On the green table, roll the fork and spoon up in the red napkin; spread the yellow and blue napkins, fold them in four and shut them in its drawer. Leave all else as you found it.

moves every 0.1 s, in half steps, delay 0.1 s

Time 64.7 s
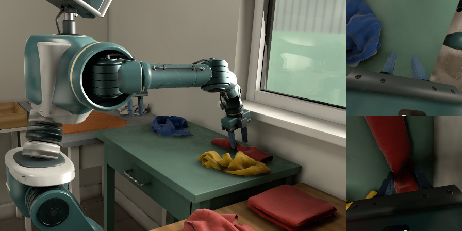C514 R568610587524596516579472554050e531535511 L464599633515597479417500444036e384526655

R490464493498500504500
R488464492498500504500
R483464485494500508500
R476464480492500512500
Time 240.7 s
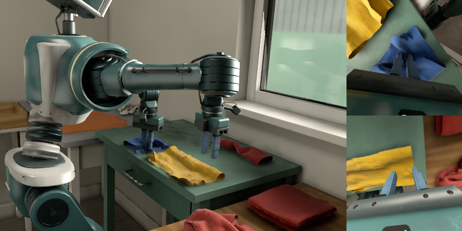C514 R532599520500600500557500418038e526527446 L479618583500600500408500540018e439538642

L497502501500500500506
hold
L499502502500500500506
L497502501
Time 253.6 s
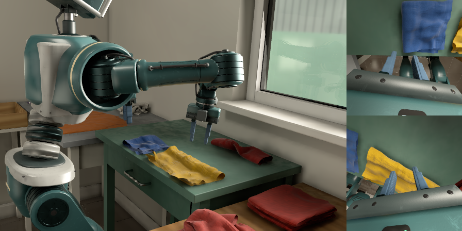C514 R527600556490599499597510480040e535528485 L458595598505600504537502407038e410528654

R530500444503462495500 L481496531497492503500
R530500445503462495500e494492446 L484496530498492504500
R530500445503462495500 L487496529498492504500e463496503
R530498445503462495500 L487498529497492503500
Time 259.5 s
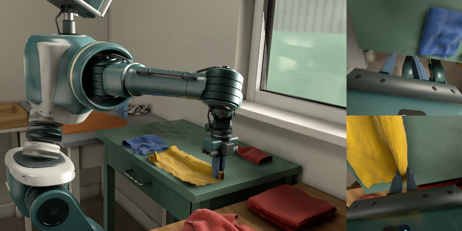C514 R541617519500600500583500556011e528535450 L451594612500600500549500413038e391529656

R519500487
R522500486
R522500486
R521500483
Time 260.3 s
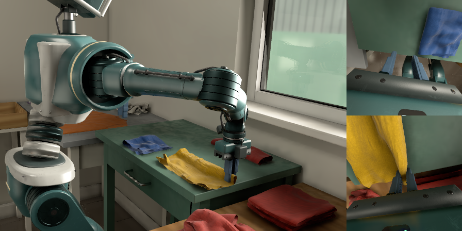C514 R550617513500600500583500556011e527534447 L451594612500600500549500413038e391529656

R525502479498500499500
R517500486
hold
hold
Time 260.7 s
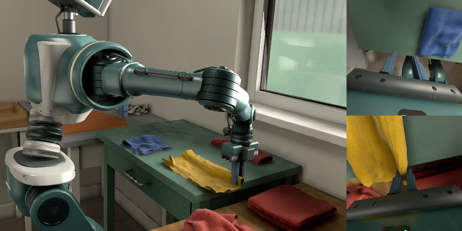C514 R554617510500600500583500556011e526534446 L451594612500600500549500413038e391529656

hold
R505500498
R510500493
R511500490
R512500488
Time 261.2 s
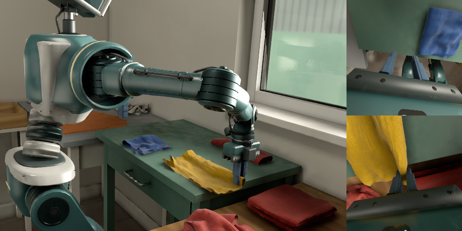C514 R555617509500600500583500556011e526534445 L451594612500600500549500413038e391529656

hold
hold
hold
hold
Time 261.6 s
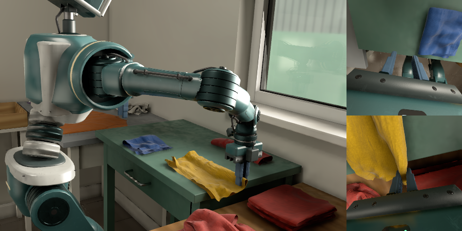C514 R556617508500600500583500556011e526535445 L451594612500600500549500413038e391529656

R504500502500500500540
R506500505500500500540
R506498505500500500540
R504498502500500500534
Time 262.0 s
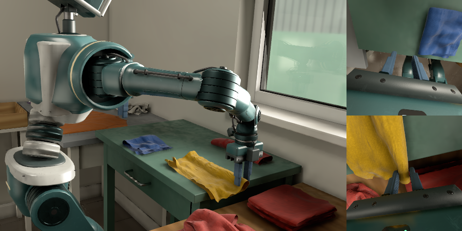C514 R557617509500600500583500556035e526535446 L451594612500600500549500413038e391529656

hold
R500498500500500500526
R502486496
R502474492
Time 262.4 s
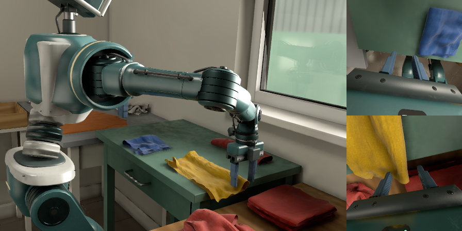C514 R557615508500600500583500556070e526534445 L451594612500600500549500413038e391529656

R503464488
R505462485502502501510
R506468487505512504500
R502480486507524510500
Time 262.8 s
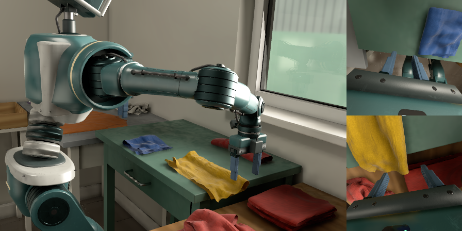C514 R558608506499600501585500553080e524533442 L451594612500600500549500413038e391529656

R500486485508532512500
R500488485508532512500
R500488485508532512500
R499490484509532513500
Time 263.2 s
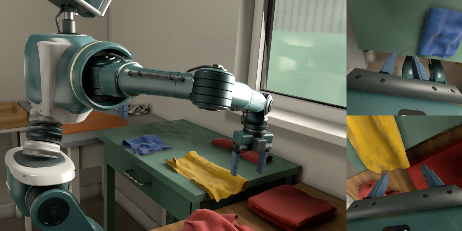C514 R558605503491599508594506533080e521533438 L451594612500600500549500413038e391529656

R499490484510532511500
R496492485508532510500
R496494485508532512500
R497496488508530512500
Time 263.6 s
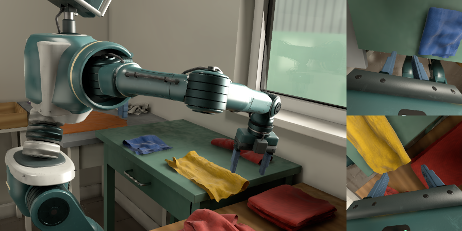C514 R558603500486597517599513511080e518534434 L451594612500600500549500413038e391529656

R496496489510532511500
R495496491509532513500
R493498490508528517500
R493500492506526520500
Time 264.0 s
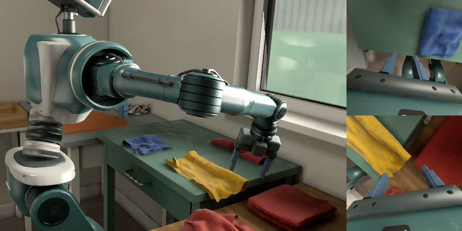C514 R557603497481594527597523490080e515535431 L451594612500600500549500413038e391529656

R492502494505526522500
R492504494504526524500
R492506494504524524500
R492506494504524524500
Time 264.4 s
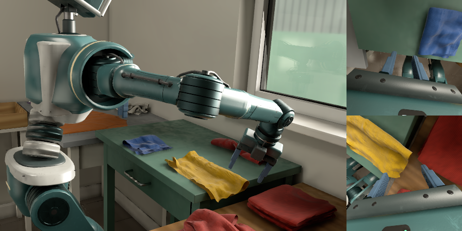C514 R555603496471589535588539474080e515536431 L451594612500600500549500413038e391529656

R491508496506524525500
R491510496506524525500
R492512494505526522500
R494514495505526522500
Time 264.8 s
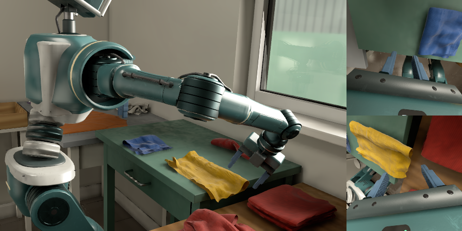C514 R553605495463582544574555461080e515537431 L451594612500600500549500413038e391529656

R493516497506526525500
R493516497506524525500
R491518496504524524500
R491520496505526522500
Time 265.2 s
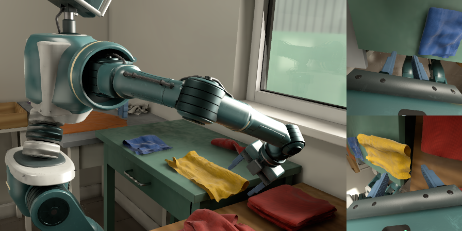C514 R552609494458572554555568452080e515538431 L451594612500600500549500413038e391529656

R492522498505526522500
R495520497505524522500
R496512498502514514500
hold
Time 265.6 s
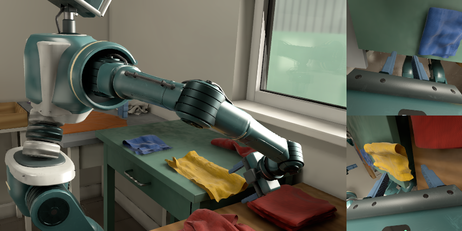C514 R551612494457564563536576447080e515540431 L451594612500600500549500413038e391529656

hold
hold
R495514506
R489524510
R485526513
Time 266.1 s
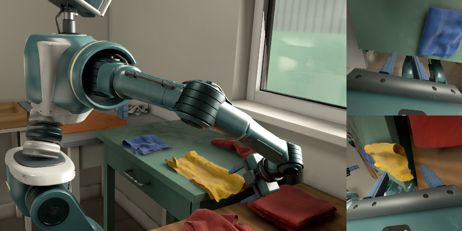C514 R550614495457564563536576447080e515541431 L451594612500600500549500413038e391529656

R486520516
R485512517
R487506518
R486504520
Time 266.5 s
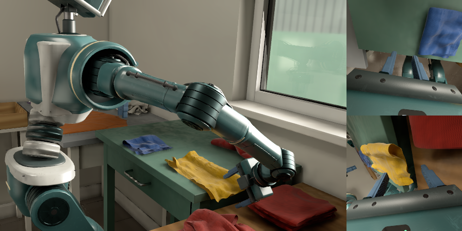C514 R547618498457564563536576447080e516541432 L451594612500600500549500413038e391529656

R485502522
R485502522
R485500522
R491500516
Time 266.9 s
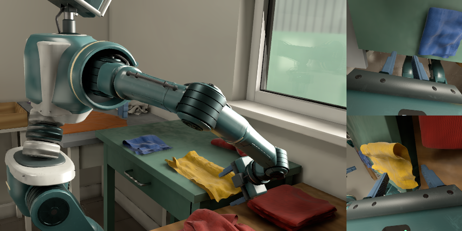C514 R544618503457565563536576447080e516541432 L451594612500600500549500413038e391529656

hold
R500500500
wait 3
R500500500502500501484
hold
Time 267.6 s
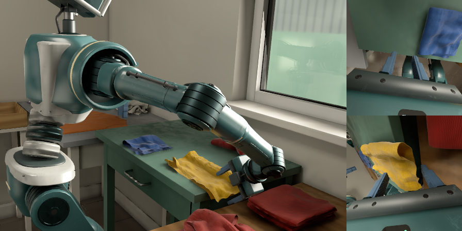C514 R543618504457564563536576447080e516542432 L451594612500600500549500413038e391529656

R500500500
hold
R500500500500500500484
hold
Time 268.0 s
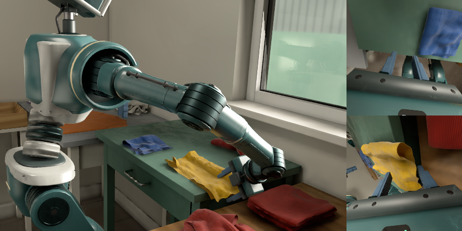C514 R543618504457564564536577447060e516542432 L451594612500600500549500413038e391529656

hold
hold
R500500500500500500486
hold
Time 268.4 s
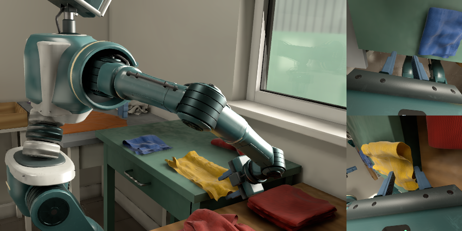C514 R543618504457564564536577447048e516542432 L451594612500600500549500413038e391529656

hold
hold
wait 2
R500500500500500500488
hold
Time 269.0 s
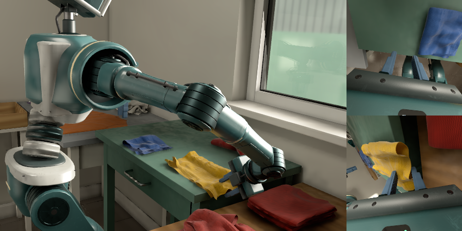C514 R543618504457564564536577447030e516542432 L451594612500600500549500413038e391529656

hold
hold
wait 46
R500500500500500500490
R500500500500500500490
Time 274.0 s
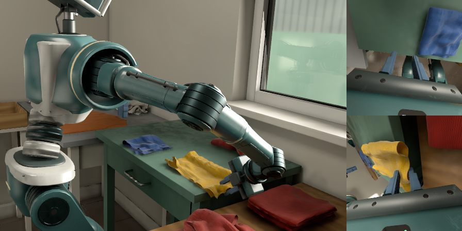C514 R543618504457564564536577447020e516542432 L451594612500600500549500413038e391529656

R500500500500500500490
hold
hold
hold
R500500500500500500495
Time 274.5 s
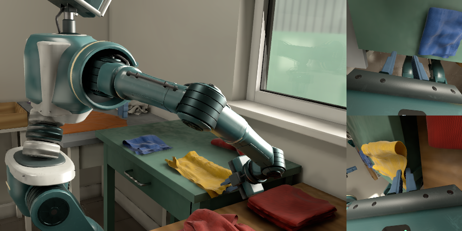C514 R543618504457564564536577447009e516542432 L451594612500600500549500413038e391529656

R500500500500500500495
hold
hold
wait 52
R500490500496500498500
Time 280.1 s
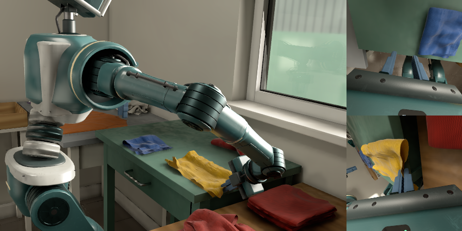C514 R543618504457564564536577447002e516542432 L451594612500600500549500413038e391529656

R499480502495500496500
R498474504495500496500
R497474505495500496500
R497474505495500497500
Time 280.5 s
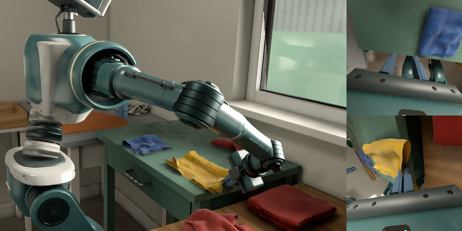C514 R543614504459567561538574445002e514540430 L451594612500600500549500413038e391529656

R497474507495500497500
R494474508490500493500
R493472510487500490500
R491470514485500489500
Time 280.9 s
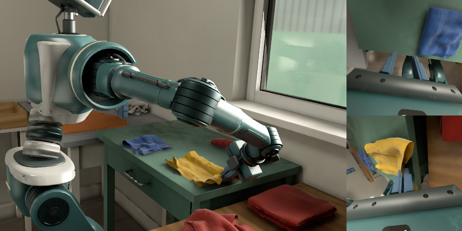C514 R541608506462573556542568440002e512538428 L451594612500600500549500413038e391529656

R492468518484500491500
R490468522484500491500
R487470523484500491500
R485474522484500491500
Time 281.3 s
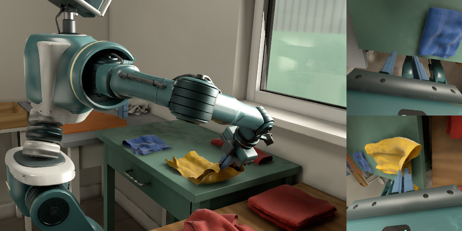C514 R539602510468582547546557432002e512537427 L451594612500600500549500413038e391529656

R486476525484500488500
R486478526478500485500
R483480527473500483500
R482482529471500482500
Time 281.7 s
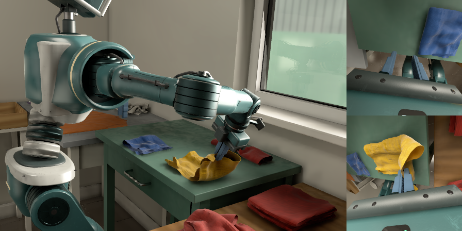C514 R536597515477591534551541425002e515535430 L451594612500600500549500413038e391529656

R481484531472500480500e536480545
R481486535470500479500e543476555
R479486536470500479500e545472565
R476488537469500481500
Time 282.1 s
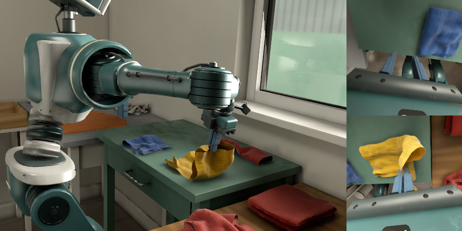C514 R532594522491599513556516418002e523531441 L451594612500600500549500413038e391529656

R476488537473500483500
R484494526484500488500
hold
hold
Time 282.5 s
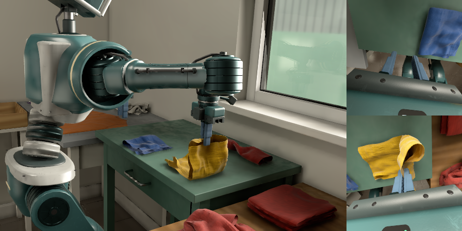C514 R529592527500600500556500417002e529527452 L451594612500600500549500413038e391529656

hold
hold
hold
hold
R491502514490500493500
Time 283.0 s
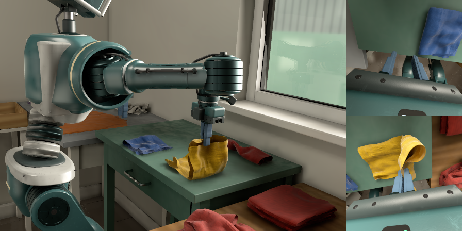C514 R529593527500600500556500417002e529527452 L451594612500600500549500413038e391529656

R485504528482500487500
R480506535478500485500
R480510533478500485500
R479512530478500485500
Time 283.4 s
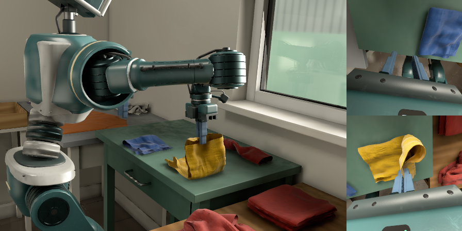C514 R525594533510599486555483419002e534525468 L451594612500600500549500413038e391529656

R482512529478500485500
R482512529478500485500e505488590
R482514529478500485500
R482518529478500485500
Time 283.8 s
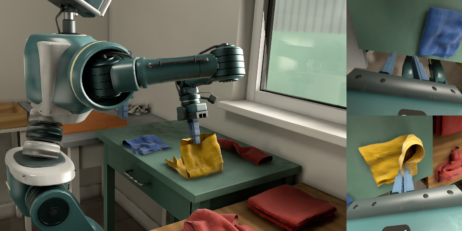C514 R521597539520594471553465423002e535523487 L451594612500600500549500413038e391529656

R482522529476500485500
R483526527476500485500
R483526527476500485500
R486528525477500483500
